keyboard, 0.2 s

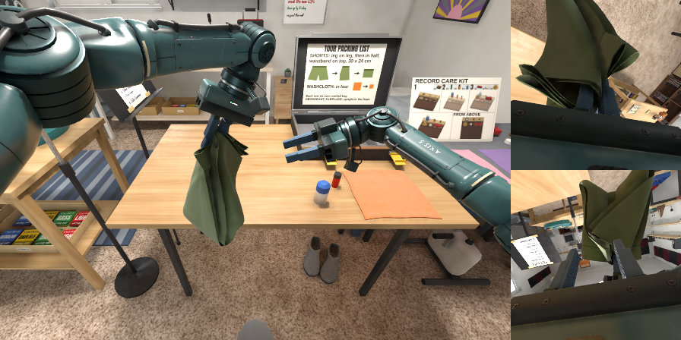R 83 293 452, -94 33 0, 0 -1 -100, 52. L -98 250 407, -46 87 -17, -81 -49 -33, 8. Base. Head 0 38. Camera 1348, 0 62 79, 100 0 0

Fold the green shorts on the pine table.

L> a2 r1 w1 k3 e1 j5 x4
